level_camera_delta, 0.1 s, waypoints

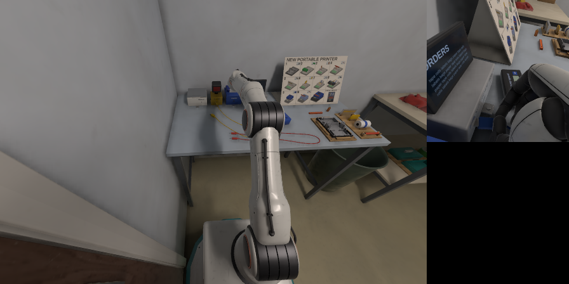R 259 545 860, 1 90 43, 100 0 -1, 0, tips 26 65 151, 26 81 157, 9 62 98, -14 57 88, -30 57 78. Base. Camera 562, 0 73 68, 100 0 0

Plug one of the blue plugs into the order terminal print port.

R492496512501496500500t502512493i505475487m500500496r500501496l500501497 B500500500
